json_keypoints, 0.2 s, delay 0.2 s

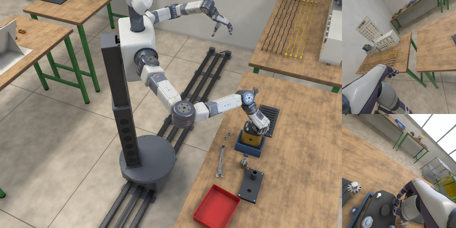R 582 -529 181, 0 1 -100, 71 -70 0, 11, tips 15 28 124, 16 66 125, 6 43 72, -10 41 64, -22 40 58. L 590 205 298, 0 0 -100, -100 0 0, 96, tips 15 12 123, 21 -106 124, 4 -106 125, -13 -107 122, -28 -104 102. Base. Camera 9 -1438 1372, 9 68 -73, 99 -17 -3
{"right": {"points": [581.7, -530.3, 301.1, 570.8, -518.2, 181.2, 593.1, -540.3, 181.1], "thumb": [15.3, 28.2, 124.2], "index": [15.5, 65.8, 125.4], "middle": [6.4, 43.3, 72.3], "ring": [-9.7, 41.4, 64.0], "little": [-21.9, 40.0, 57.9]}, "left": {"points": [590.0, 204.8, 417.8, 532.0, 204.8, 297.8, 648.0, 204.8, 297.8], "thumb": [15.0, 12.0, 123.1], "index": [21.1, -105.6, 124.2], "middle": [4.0, -106.2, 125.3], "ring": [-12.6, -106.9, 121.5], "little": [-28.2, -104.4, 102.2]}, "base": [0.0, 0.0, 0.000]}

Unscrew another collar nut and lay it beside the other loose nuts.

{"right": {"points": [582.5, -529.7, 301.1, 584.7, -516.4, 181.1, 580.4, -542.7, 181.1], "thumb": [15.3, 32.1, 124.2], "index": [15.5, 61.8, 125.4], "middle": [6.2, 43.1, 73.1], "ring": [-9.7, 40.1, 65.8], "little": [-20.8, 39.4, 59.2]}, "left": {"points": [590.4, 205.1, 417.6, 532.4, 205.1, 297.6, 648.4, 205.1, 297.6]}}
